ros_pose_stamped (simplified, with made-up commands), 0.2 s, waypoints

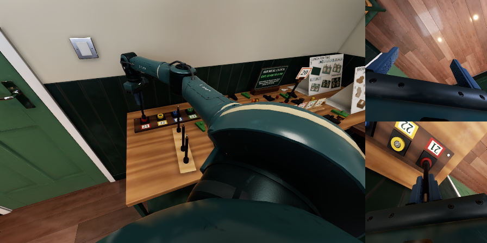R 620 -396 152, 0 1 -100, -22 98 1, 11. L 291 439 221, 0 0 -100, -12 99 0, 110. Base. Head -53 40. Camera 80 -68 505, 46 -61 -64, -80 -60 0
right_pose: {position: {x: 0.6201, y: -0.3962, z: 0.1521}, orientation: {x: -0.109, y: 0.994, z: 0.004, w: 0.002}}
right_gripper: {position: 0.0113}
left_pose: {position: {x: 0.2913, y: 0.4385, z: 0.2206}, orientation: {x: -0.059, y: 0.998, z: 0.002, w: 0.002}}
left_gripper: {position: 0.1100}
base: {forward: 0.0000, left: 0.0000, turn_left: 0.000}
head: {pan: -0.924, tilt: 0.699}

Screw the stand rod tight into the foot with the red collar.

right_pose: {position: {x: 0.6208, y: -0.3958, z: 0.1521}, orientation: {x: -0.110, y: 0.994, z: 0.005, w: 0.003}}
right_gripper: {position: 0.0263}
left_pose: {position: {x: 0.2913, y: 0.4385, z: 0.2205}, orientation: {x: -0.059, y: 0.998, z: 0.002, w: 0.002}}
